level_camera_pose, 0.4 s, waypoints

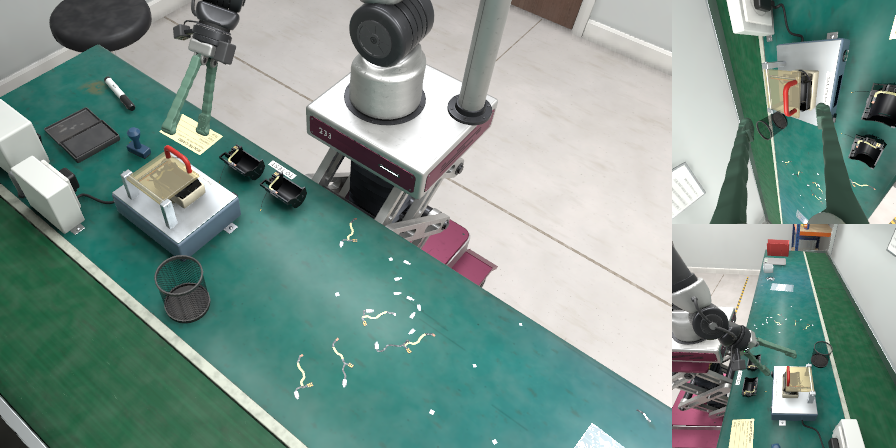R -258 783 849, -30 76 -58, 34 65 68, 96. Camera 982, 2 78 63, 100 -2 0
R436696462470576442534565568096

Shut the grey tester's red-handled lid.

R435688462476585454539552576096
